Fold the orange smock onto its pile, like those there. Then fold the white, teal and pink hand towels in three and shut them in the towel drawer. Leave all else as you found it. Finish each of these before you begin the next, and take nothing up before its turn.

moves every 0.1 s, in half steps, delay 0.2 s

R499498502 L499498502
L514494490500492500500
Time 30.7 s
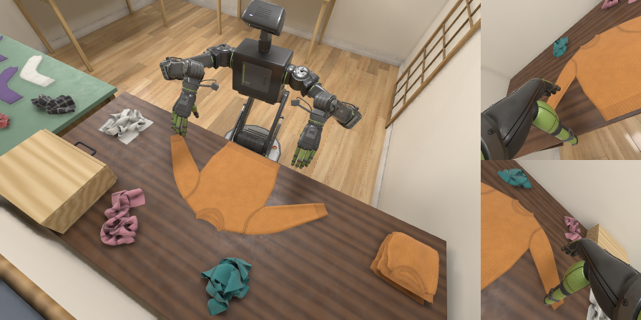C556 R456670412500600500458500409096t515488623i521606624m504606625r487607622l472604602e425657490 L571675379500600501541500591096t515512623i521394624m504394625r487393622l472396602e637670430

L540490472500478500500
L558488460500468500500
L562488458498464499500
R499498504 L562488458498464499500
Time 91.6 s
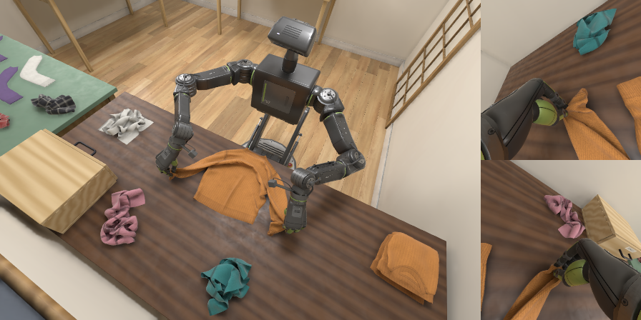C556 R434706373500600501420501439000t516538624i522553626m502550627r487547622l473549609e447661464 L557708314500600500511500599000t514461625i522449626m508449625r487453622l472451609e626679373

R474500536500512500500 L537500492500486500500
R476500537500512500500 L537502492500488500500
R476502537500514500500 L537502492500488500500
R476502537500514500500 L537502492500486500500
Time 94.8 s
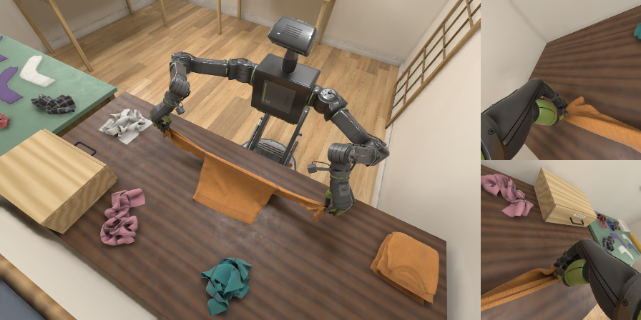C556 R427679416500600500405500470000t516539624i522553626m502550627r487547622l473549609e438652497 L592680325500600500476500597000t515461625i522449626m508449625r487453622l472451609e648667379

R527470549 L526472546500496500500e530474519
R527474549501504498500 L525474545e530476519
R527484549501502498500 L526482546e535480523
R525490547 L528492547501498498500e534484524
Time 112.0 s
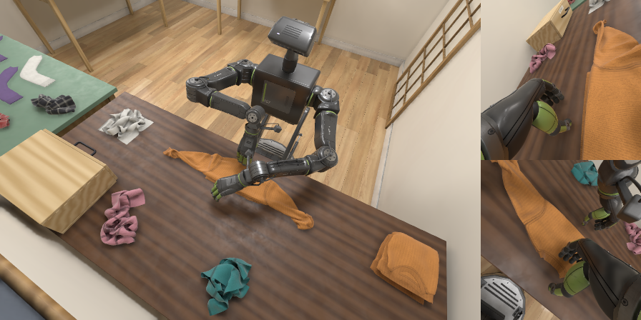C556 R524703394508597525468526409060t515509624i521584625m504584625r487584622l472587610e462652446 L495710350489599499599511510044t515483624i521423625m504424625r487423622l472422609e595675373

R504508508 L503502510501500498500
R504516515498500499500 L504508518
R503518517 L503512520
R502516514 L502510518500498500500
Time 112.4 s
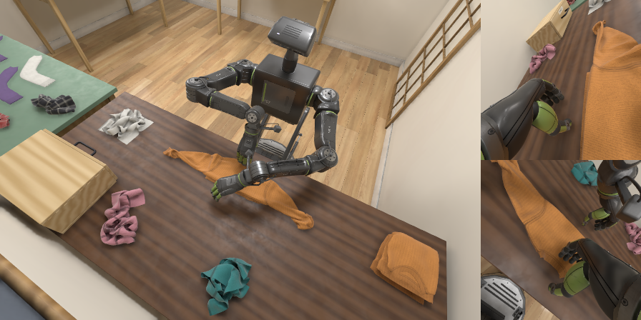C556 R524704395508597525468526409060t515509624i521584625m504584625r487584622l472587610e462652446 L495710351489599499599511510044t515483624i521423625m504424625r487423622l472422609e596675373

R503516510 L502508514
R504514505 L503506510
R502512504 L504506508
R500510503 L503508507
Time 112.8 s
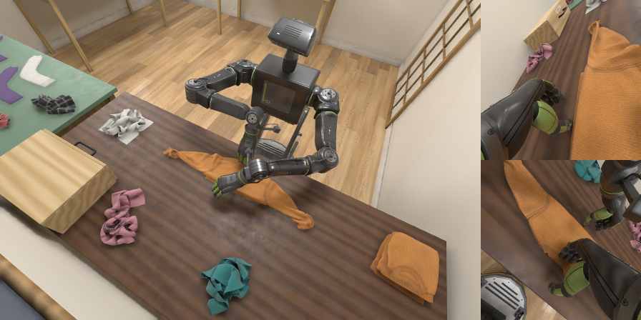C556 R524708397509597524469525409060t515509624i521584625m504584625r487584622l472587610e461654447 L495713355490599499599511510044t515483624i521423625m504424625r487423622l472422609e597676373

R500510503 L504508505
R500510503 L502506504
L502502504
hold
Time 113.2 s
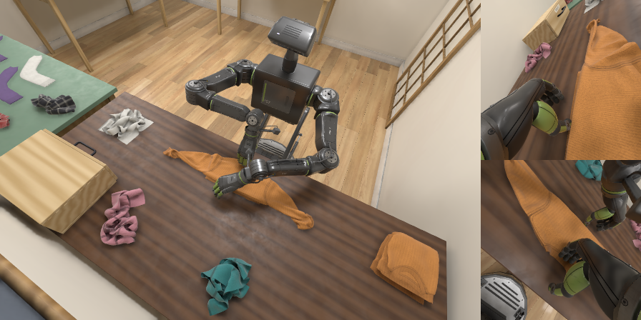C556 R525712398509597524469525409060t515509624i521584625m504584625r487584622l472587610e461656447 L496715356489599499599511510044t515483624i521423625m504424625r487423622l472422609e598678373

hold
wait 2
R500502503 L499500502
L499502502
R500504503 L500504503
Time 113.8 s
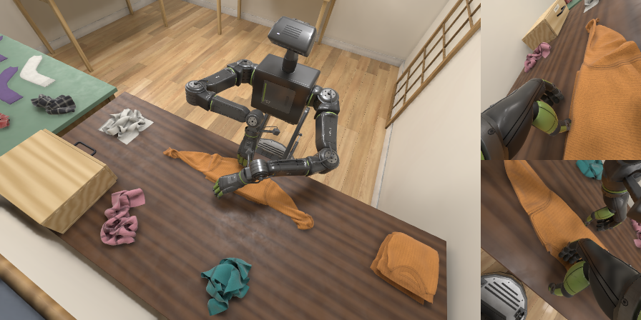C556 R525712398509597524469525409060t515509624i521584625m504584625r487584622l472587610e461657447 L496715356490599499599510510044t515483624i521423625m504424625r487423622l472422609e598678373

hold
R500504503 L502504501
R500504503
R502504504 L499504502
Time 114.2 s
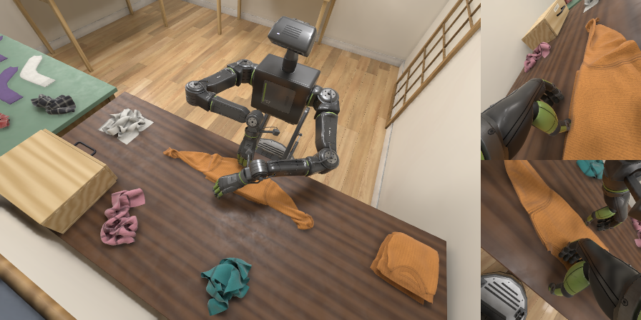C556 R525713398509597524469525409060t515509624i521584625m504584625r487584622l472587610e461657447 L496716356490599499599511510044t515482624i521423625m504424625r487423622l472422609e598678373

hold
Rm499501500
hold
R500504503
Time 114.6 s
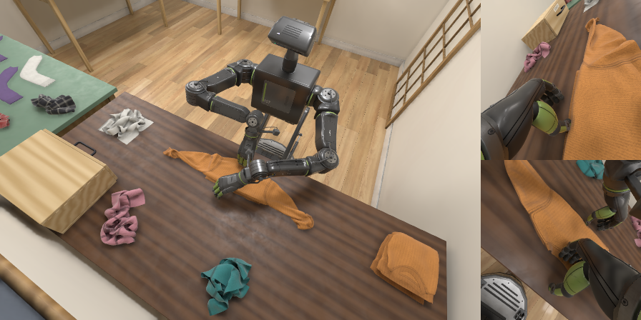C556 R525714398508597523468524408060t515509624i521584625m504584625r487584622l472587610e461657447 L496716356490599499599510510044t515483624i521423625m504424625r487423622l472422609e598678373

hold
Ri501500501 Lt500500501
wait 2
R504504508 L502504501
R508502516
R512502521503500500500
R513500524 L502504501500500500500
R513500524 L502502501t500500499
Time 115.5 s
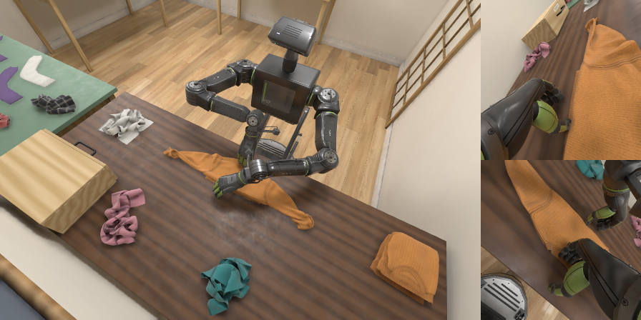C556 R525713399509597523468524408061t515509624i521585626m503585625r487584622l472587610e461657447 L496716356490599499599510510044t515483625i521423625m504424625r487423622l472422609e598678373

R513498524i500499499
R513498524
R514498522 L502502501t500501500
R512498521
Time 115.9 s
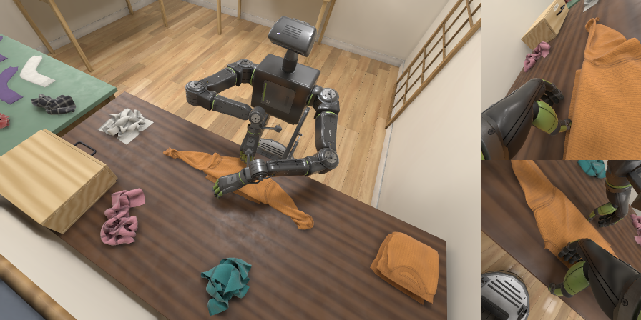C556 R528713403509597523468525409061t515509624i521585626m503585625r487584622l472587610e461657447 L496716356490600499599510510044t515482624i521423625m504424625r487423622l472422609e598678373

R512500521m501500500
R513500524 L499504502
R513502524
R513502524m500499500
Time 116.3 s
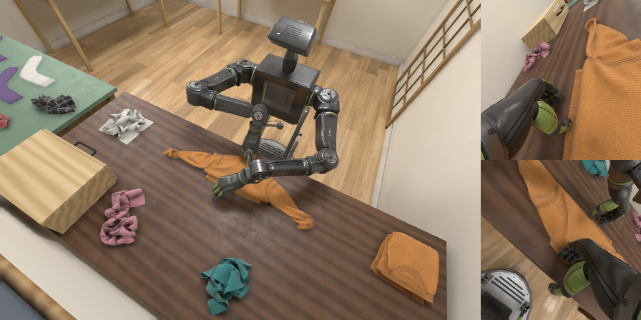C556 R530713408509597524468525409061t515509624i521584625m504585625r487584622l472587610e462657446 L496716356490599499599510510044t515482624i521423625m504424625r487423622l472422609e598678373

R512500521i499500501 L502504501
R508500516
R504500508
hold
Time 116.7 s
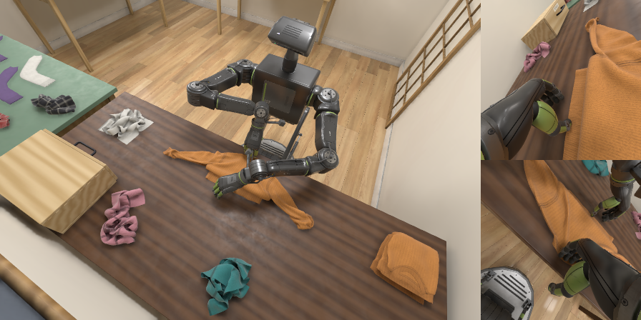C556 R533713413509597523468525409061t515509624i521585625m504584625r487584622l472587610e463656445 L496716356490599499599510510045t515483624i521423625m504424625r487423622l472422609e598678373

Lt501500501
hold
Ri501499500 L498502496499498502500
R500502503 L495504487499494504500
L491502479499490504500
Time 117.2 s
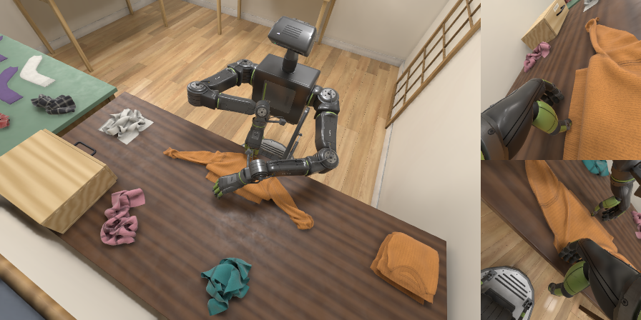C556 R533713413509597523468525409061t515509624i520585626m504584625r487584622l472587610e463656445 L496716356490599499599510510044t515483625i521423625m504424625r487423622l472422609e598678373

R500502503i501499499 L490502476499490504500t499499500
L490502473498490506500t498499500
L491502474498490506500
R500502503m500501500 L490502476498490506500t497499499
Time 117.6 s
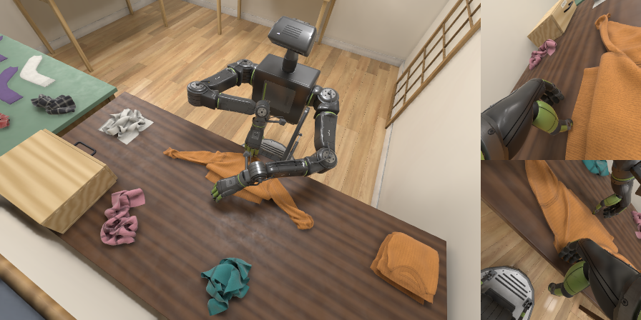C556 R533714413509597523468525409060t515509624i521584625m504584625r487584622l472587610e463656445 L493716350487599498598513518045t517483625i521423625m504424625r487423622l472422609e596678374

L490502476497490508500
Ri500500501 L490502476497490508500t497499499
Rm500501501 L490500476498490506500
Ri499500501 L490500476498490506500
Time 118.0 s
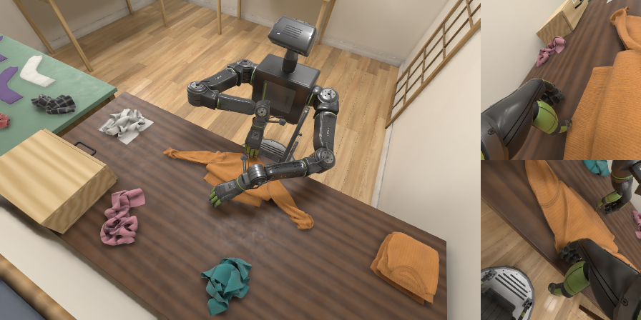C556 R533714413509597523468525409060t515509624i522584625m504584625r487584622l472587610e463656445 L491716346483598495596517524044t516483624i521423625m504424625r487423622l472422609e595679374

L490500473498490506500
L489500475498490506500
L489500477498490506500
L490500476498490506500
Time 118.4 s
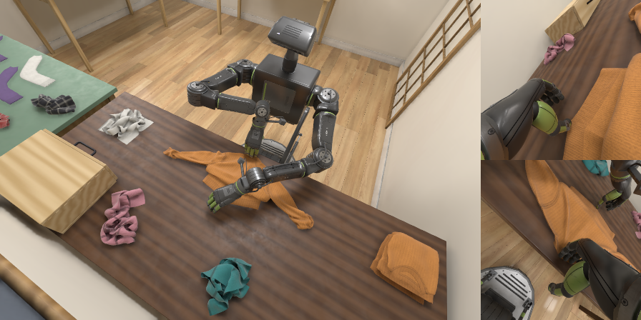C556 R534713413509597523468525408060t515509624i521584626m504584625r487584622l472587610e463656445 L489715340480598493593521530044t514482624i521423625m504424625r487423622l472422609e593679374

L490500476498490506500t499500501
L490500476498490506500
L492498477495488507500
L492500477495488507500
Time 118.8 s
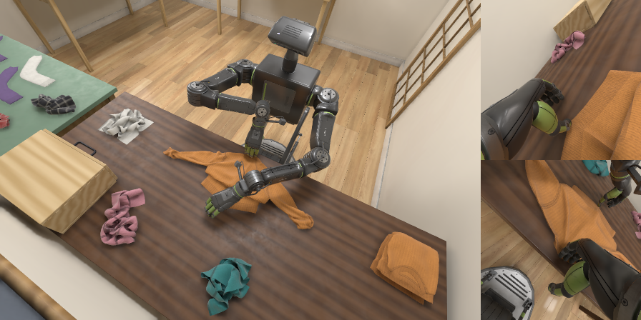C556 R534713413509597523468525408060t515509624i521584626m504584625r487584622l472587610e463656445 L487715335476597491590525537044t514482624i521423625m504424625r487423622l472422609e590680375

R499502502 L491500479495488507500
L491500479495488507500t500501500
Ri500501499m499501500 L491498479495488507500
L491498479495488507500
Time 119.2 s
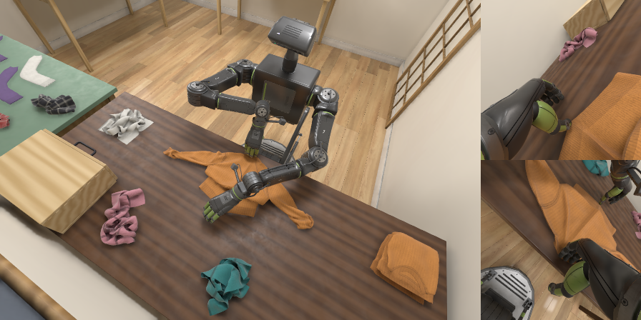C556 R533713413509597523468525408060t515509624i521584626m504584625r487584622l472587610e463656445 L484715329473595485584531544044t514482625i521423625m504424625r487423622l472422609e588680376

L492498477495488507500
Rm500502500 L491498479495488507500t500500499
L491496479495488507500
R500502503 L491496479495488507500
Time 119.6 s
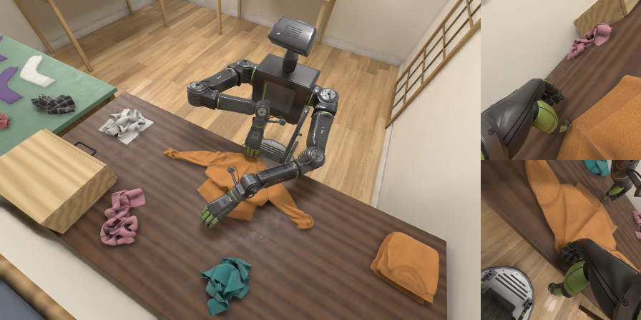C556 R533714413509597523468525408060t515509624i521584625m504584625r487584622l472587610e463656445 L482714324470593480578536551045t515483625i521423625m504424625r487423622l472422609e585680377

Ri500501501 L491496479495488507500
L490496480495488507500
Ri500500501 L491496479495488507500
L489498477495490507500
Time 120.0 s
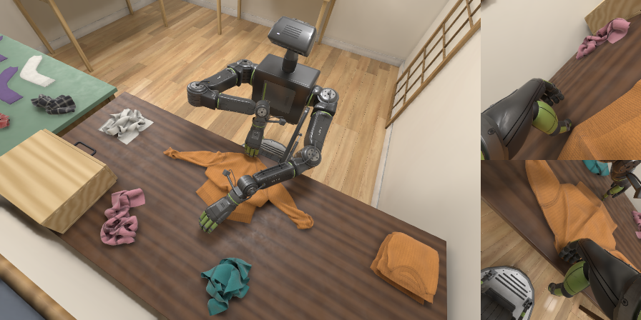C556 R533714413509597523468525408061t515509624i521584625m504584625r487584622l472587610e463656445 L480714319469592475573540556045t515483624i521423625m504424625r487423622l472422609e582681378

L489500477495488507500
L492498484497490505500
Lt500500501
hold
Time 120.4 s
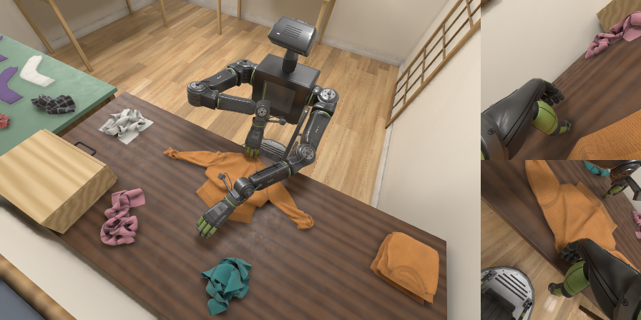C556 R533713413509597523468525408061t515509624i521584626m504585625r487584622l472587610e463656445 L478714314467589470566545560044t515483624i521423625m504424625r487423622l472422609e577681381

hold
R499488502t500512500i500489500m500489500r500489500l500489500 L502488501t500497500i500501500m500501500r500504500l500504500
R497474500m500488500 L502476501t501485497i500507499m500505499
R493466495i500489500m500489500r500494499l500491499 L503468502t502472493i500514498m500508498
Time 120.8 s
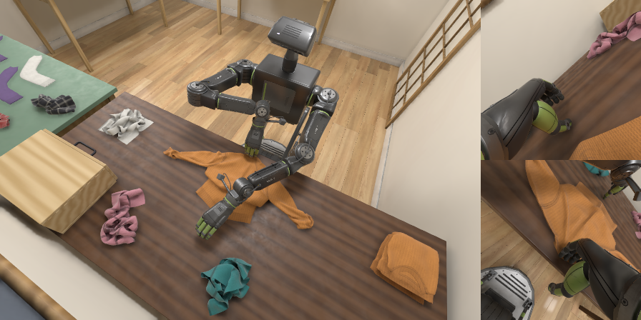C556 R533713414509597523468525408061t515509624i521584626m504585625r487584622l472587610e463656445 L478714314467589469565545561044t515482625i521423625m504424625r487423622l472422609e576680381

R487466491t501510498i500496499m500498499r500495499l500496499 L511470505t503468489i500517496m500510497
R472468477497502500500t500502500i500498500m500498500r500498500l500499500 L521476508502498497500t499509502i500498501m500500501
R454472465493502503500t501509499i500494499m500497500r500495500l500498500 L530480509507496493500
R440476457492502504500t500497501i501500500m500498501r501500500l500501500 L537484510509494491500
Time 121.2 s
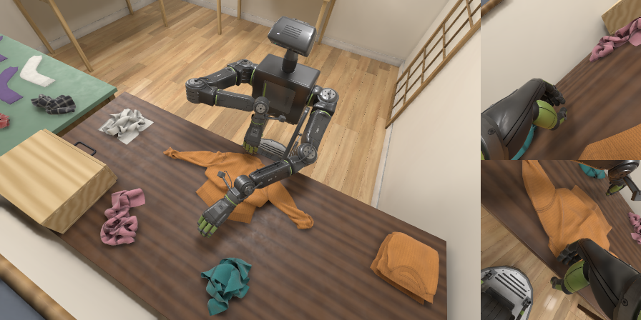C556 R530706411509597523468525409034t515524624i521572625m504574625r487573621l473575609e461652448 L480708314468590470565544561005t517455618i521438623m504432623r487427622l472425609e579678379

R433476452492502504500i500501500r500501500l500501500 L542486510509494491500
R434478451492502504500m500501500l500501500 L542488513509496491500
R433478449490502503500 L543486511509496491500
R433478449490502503500 L543486511509496491500
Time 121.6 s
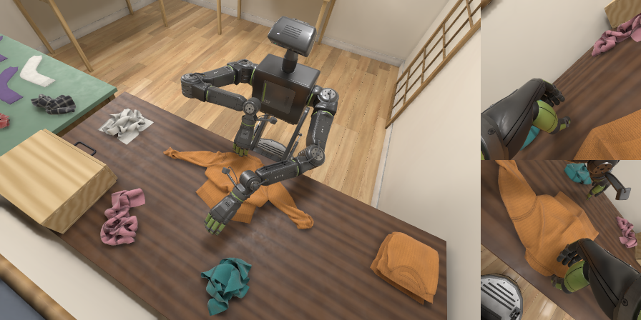C556 R518702402507598518466519408034t515522624i521572625m504572626r488573622l472575609e456651453 L487705316474593474565537566035t515478624i521428625m504428625r487427622l472425609e584677377

R433476449492502504500 L543488511509494491500
R433478449492502504500 L543488511509494491500e527486490
R432484447490502503500 L541488512509494491500e526482491
R432494444490502503500 L542490513510494490500
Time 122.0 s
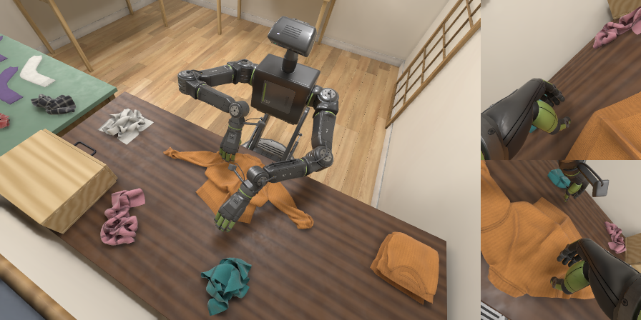C556 R503697390505599513464513408036t515521625i521572625m504572625r487573622l472575609e452651458 L497703318480596479564529571035t515478624i521428625m504428625r487427622l472425609e592676374

R431504441492502504500 L544496514511494491500
R433510439492504504500 L544498514511492491500
R434512438492504504500 L541498515511492491500
R432512437490504503500 L541496515511492491500
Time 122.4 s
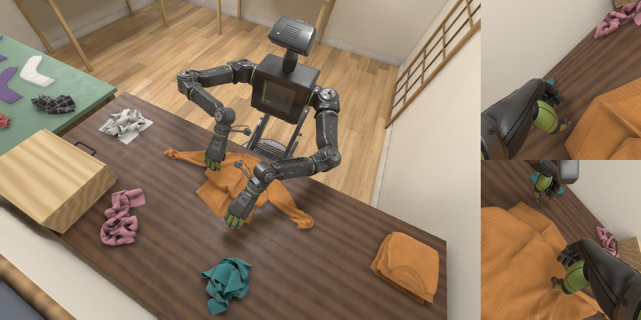C556 R486697375502600506462507408036t515521625i521572625m504572625r487573622l472575609e451654459 L507702321489598486562518577035t515478624i521428625m504428625r487427622l472425609e599673372

R432512437490504503500 L543496516511492491500
R432514437490504503500 L544496514511492491500
R439512441492502504500 L540496514510492493500
R462506463495502504500 L526498509506496495500
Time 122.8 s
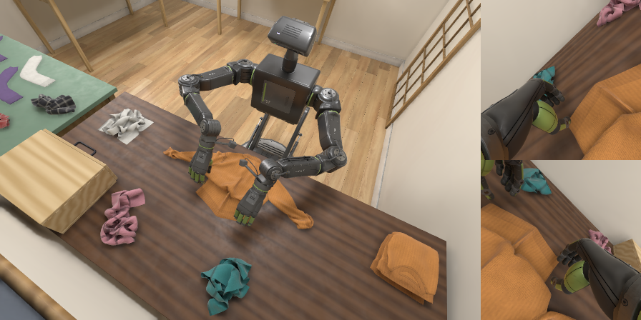C556 R472700363500600501460501408036t515521625i521572625m504572625r487573622l472575609e452656457 L515702324495600493558509581035t515478624i521428625m504428625r487427622l472425609e603672372

R489500487 L509498504
hold
L500496503
hold
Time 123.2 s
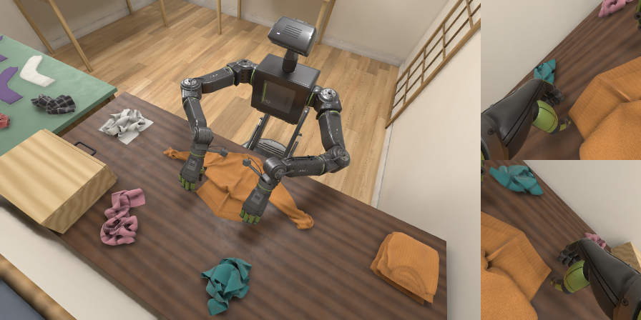C556 R465701356499600499459498409036t515521625i521572625m504572625r487573622l472575609e454658453 L520702326498600497556504582035t515478624i521428625m504428625r487427622l472425609e606672371

hold
R509514501 L501516506503500500500
R515530503501500498500 L503534510504498498500
R516538502 L503542512504498498500
R513534502501500498500 L503536510504500498500
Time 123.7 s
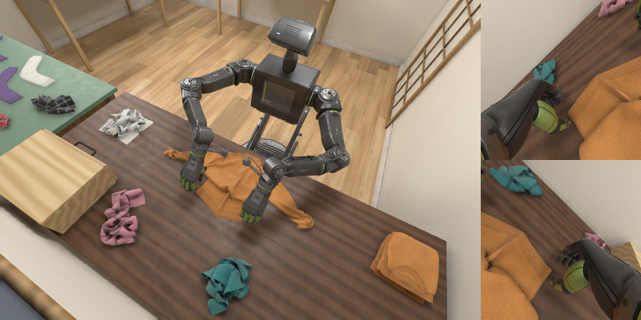C556 R466702356499600498459498409036t515521625i521572625m504572625r487573622l472575609e454659453 L520703326498600498556503582035t515478624i521428625m504428625r487427622l472425609e606672371

R510528503501500498500 L503530507
R508522503 L501524506
R503518502 L500520503
R502516501 L502516501
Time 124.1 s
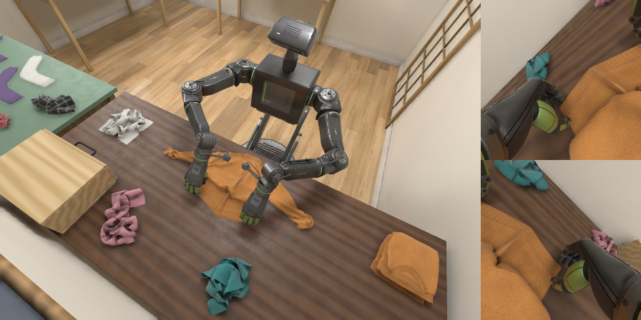C556 R469710356500600499459499409036t515521625i521572625m504572625r487573622l472575609e455662453 L520712328500600500556500583035t515478624i521428625m504428625r487427622l472425609e607676372

hold
hold
L500498503
R500498503
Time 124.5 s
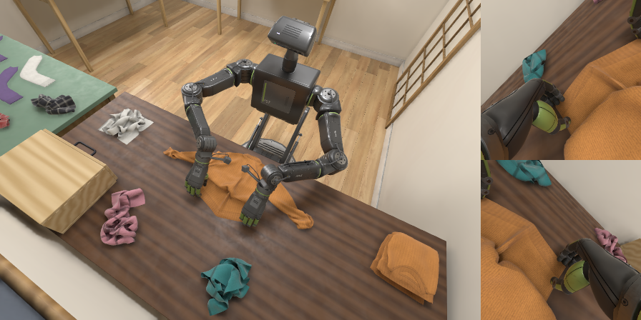C556 R469714356500600500459500409036t515521625i521572625m504572625r487573622l472575609e455664452 L520716328500600500556500583035t515478624i521428625m504428625r487427622l472425609e607678372

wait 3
R502502501 L502500501
R502504501 L502504501
R500504503 L500504500
R499502502 L500504500
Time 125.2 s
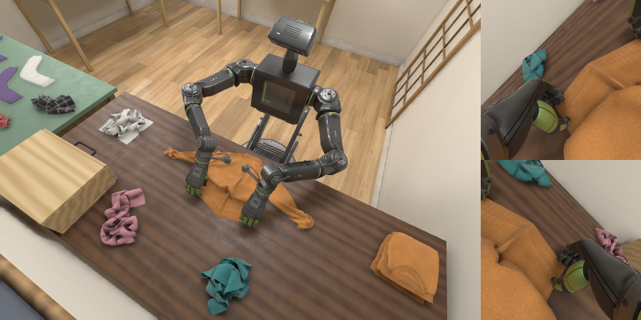C556 R469715356500600500459500409036t515521625i521572625m504572625r487573622l472575609e455664452 L520716328500600500556500583035t515478624i521428625m504428625r487427622l472425609e607679372

R499504502 L500504503
R502504501 L500504503m500499500
R502506501 Lt501500500
L502506501
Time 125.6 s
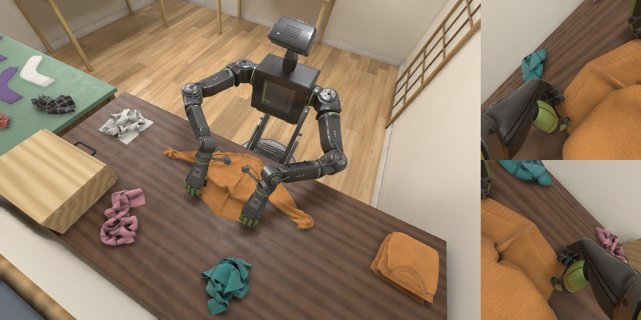C556 R469715356500600499459499409036t515521625i521572625m504572625r487573622l472575609e455665453 L520717328500600500556500583035t514478624i521428625m504428625r487427622l472425609e607679372

R500506503 Li501499500
Rt500501500
hold
Rm501501501
Lm500499501
Ri501501501 Li500500501
Rt500506500i500496500m500495500r500495500l500495500 Lt500495500i500504500m500504500r500505500l501505500
Ri500495500 Lm500505500
Ri500494500r500495500l500495500 L500506503i500506500m500505500r500505500l500505500
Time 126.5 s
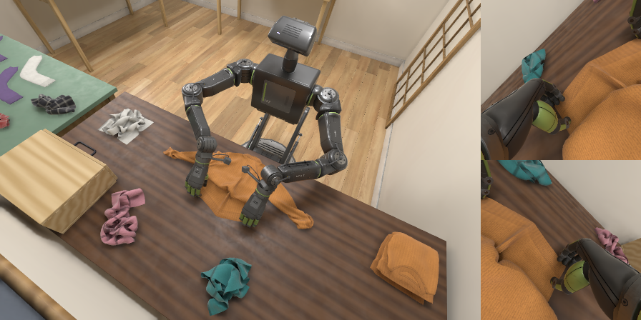C556 R469715356500600499459499409036t515521625i521572625m505572625r487573622l472575609e455665452 L520717328499600500556500583036t515479624i521428625m504428625r487427622l472425609e607679372

Rt500505500i500494500m500495500r500495500l500495500 Lt500496500m500505500r500505500l500505500
Rt500505500i500495500m500495500r500495500l500495500 Lt500496500i500504500m500505500r500505500l500505500
R500504503t500505500i500494500r500495500l500495500 Lt500496500i500506500m500505500r500505500l500505500
Rt500506500i500494500m500495500r500495500l500495500 Lt500495500m500505500r500506500l500505500
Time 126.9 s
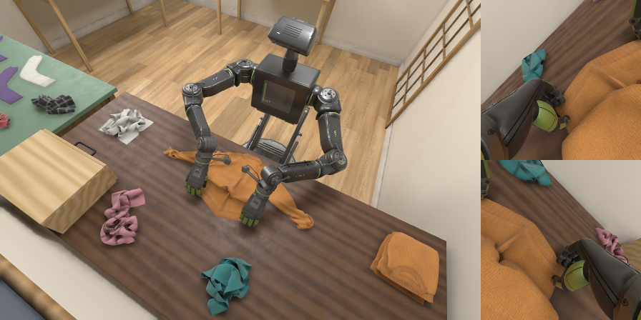C556 R469715356500600499459499409024t515527625i521566626m504566625r487566622l472568609e455665452 L520717328499600500556500583026t515474624i521433626m504434625r487433622l472432609e607679372

R500506503t500506500i500494500r500495500l500495500 Lt500495500i500505500m500505500r500505500l500505500
Rt500506499i500493499m500496500r500495500l500495500 Lt501495500i500506500m500505500r500506500l500505500
Rt500506499i500493499m500495500r500495500l500495500 Lt501495500i500506500m500505500r500506500l500506500
Rt500506499r500495500l500495500 L502504501t501494500i500506500m500505500r500506500l500506500
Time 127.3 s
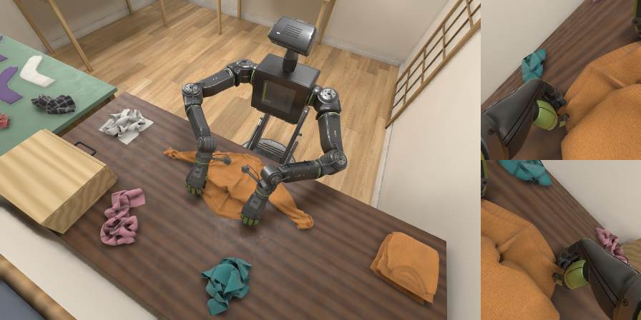C556 R469715356500600499459499409013t515532625i521560626m504560625r487560622l472562609e455665452 L520717328499600500556500583016t514470625i521439626m504440625r487440622l472438609e607679372

Ri500496500m500496500r500495500l500495500 Lt500494500i500506500m500505500r500506500l500506500
Rt500504500i500496500m500496500r500494500l500495500 Lt500494500i500506500m500505500r500506500l500506500
Rt500504500i500495500m500496500r500494500l501495500 Lt500493499i500506499m500505500r500506500l500506500
Rt500505500i500494499m500495500r500494500l501494500 Lt500492499i500507498m500505500r500505500
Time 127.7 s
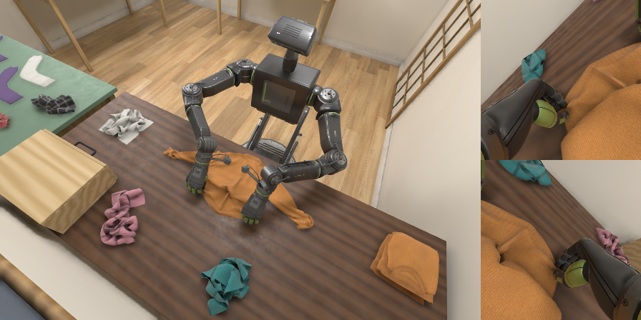C556 R469715356500600499459499409004t515536624i521555625m504556625r487555622l472557609e455665452 L520717328499600500556500583006t515466625i521445626m504445625r487446622l472445609e607679372

Rt500507500i500494499m500495500 Lt500493499m500506499
Rt500504499i500498499m500495500 Lt500489497i499506498m500503499
R500506503m500494499 Lt502472489i498515494m501507496
R500506503t501521492i499489496m500495497l500499500 Lt505459478i497523489m501511493
